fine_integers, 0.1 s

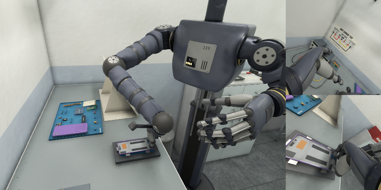R 343 -44 28, -2 -3 -100, -65 -76 4, 3, tips 17 34 106, 18 61 108, 6 43 74, -10 40 66, -21 39 59. L 470 201 359, 35 -88 -32, -93 -37 -1, 96, tips 15 12 123, 21 -106 124, 4 -106 125, -13 -107 122, -28 -104 102. Base. Camera 805 311 555, -67 -60 -45, -69 73 5
34319,-4375,2768,29128,-10785,-181,338,1723,3383,10641,1798,6097,10765,628,4347,7443,-970,4019,6630,-2145,3901,5942,47041,20098,35860,17628,-12049,12701,9600,1505,1196,12310,2112,-10564,12424,396,-10617,12530,-1256,-10691,12154,-2815,-10437,10222,0,0,0

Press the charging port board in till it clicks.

34220,-4262,2653,29134,-10781,-186,2034,1729,2104,10837,1598,7254,10859,623,4348,7455,-972,4023,6646,-2103,3899,5873,47098,20107,35836,17631,-12048,12696,9600,1504,1196,12310,2112,-10563,12425,396,-10616,12531,-1257,-10692,12153,-2815,-10436,10223,2,0,0
